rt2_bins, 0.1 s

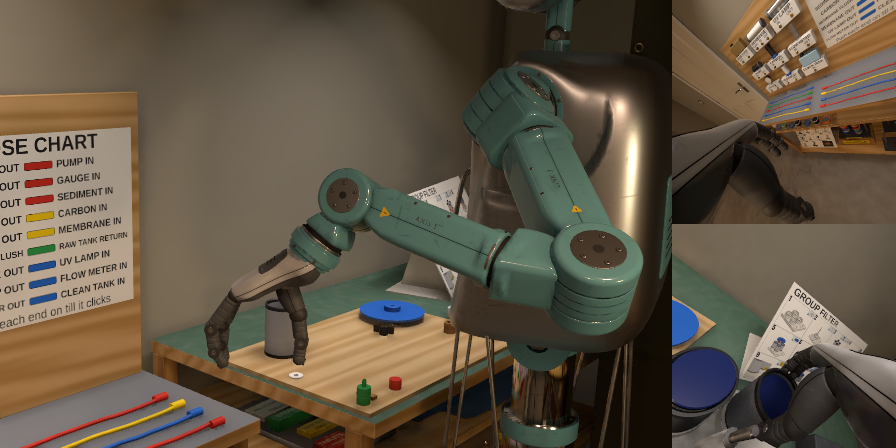R 285 -721 187, 0 0 -100, 87 -49 0, 69, tips 15 5 124, 24 89 125, 7 89 125. L 247 500 279, 0 1 -100, -87 -50 0, 77, tips 15 -1 124, 24 -93 126, 7 -93 126. Base. Camera -258 1374 658, 42 -89 -21, -90 -43 3

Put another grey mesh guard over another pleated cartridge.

0 128 128 125 128 128 128 112 127 128 128 128 128 128 128 128 128 128 128 128 128 128 128 51 128 128 128 128 128 128 128 128 128 128 128 128
